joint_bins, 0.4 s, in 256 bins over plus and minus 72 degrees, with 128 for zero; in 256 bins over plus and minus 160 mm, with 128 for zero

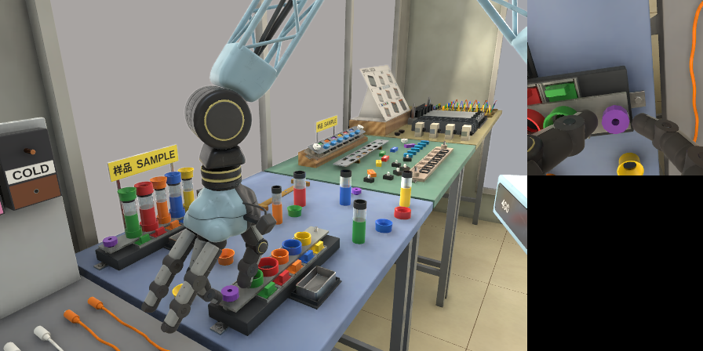R joints 5 33 25 115 -23 36 -22, 630 154 68, 1 0 -100, 54 84 0, 35, tips 0 -30 176, 30 125 157, 0 28 178, -30 124 157. Torso joints 504. Base. Camera 428 648 426, 25 -92 -31, -97 -25 -4

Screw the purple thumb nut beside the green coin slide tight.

142 133 146 128 112 133 66 59 128 128 128 128 128 128 128 128 128 128 128 128 128 128 128 128
